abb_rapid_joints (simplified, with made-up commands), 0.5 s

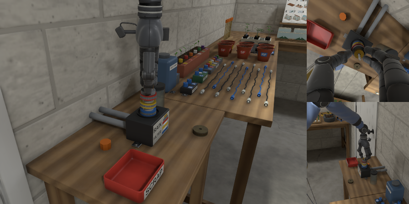R joints 144 3 -137 108 -37 37 -123, 695 55 173, 4 -3 -100, 69 -72 5, 31, tips 0 -28 177, 15 26 178, -15 26 178. Torso joints 516. Camera 272 492 398, 61 -67 -42, -73 -68 2
MoveAbsJ [143.6,2.6,-136.8,108.1,-37.0,37.4,-122.6], v10, fine, tool0;
g_MoveTo 31.5;
Set_thumb [0.0,-27.8,176.5];
Set_index [15.2,26.3,177.9];
Set_middle [-15.2,26.1,177.7];
Set_torso [515.9];

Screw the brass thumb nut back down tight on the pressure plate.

MoveAbsJ [146.6,0.8,-141.5,109.5,-28.7,37.3,-157.0], v40, fine, tool0;
g_MoveTo 31.2;
Set_thumb [0.0,-27.6,176.4];
Set_index [15.2,26.4,177.8];
Set_middle [-15.2,26.2,177.7];
